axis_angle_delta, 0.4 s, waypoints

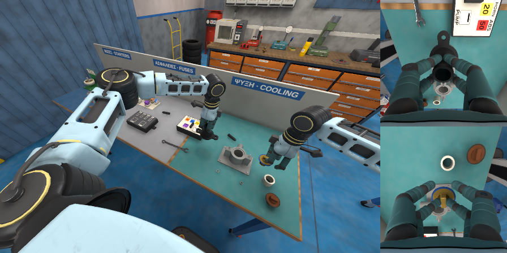R 510 -125 1032, 0 0 -100, -100 4 0, 28, tips 19 -22 131, 19 22 131, -19 11 128, -19 -12 128. L 537 172 1044, 0 1 -100, 100 -1 0, 1, tips 20 7 130, 19 -10 130, -19 -14 130, -19 13 130. Base. Head 29 46. Camera 126 39 1492, 60 34 -72, 49 -87 0

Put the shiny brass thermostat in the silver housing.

right position: 2.4 9.5 -0.3; rotation: 0.04 -0.10 0.99 1.8; gripper: 2.7; thumb: 0.0 0.0 0.0; index: 0.0 0.0 0.0; middle: 0.0 -1.7 -0.9; ring: 0.0 1.7 -0.9
left position: 0.0 0.0 0.0; gripper: 0.0; thumb: -0.1 -1.3 -0.7; index: 0.0 2.2 -1.2; middle: 0.0 2.2 -1.1; ring: 0.0 -2.0 -1.1
base: 0.0 0.0 0.0
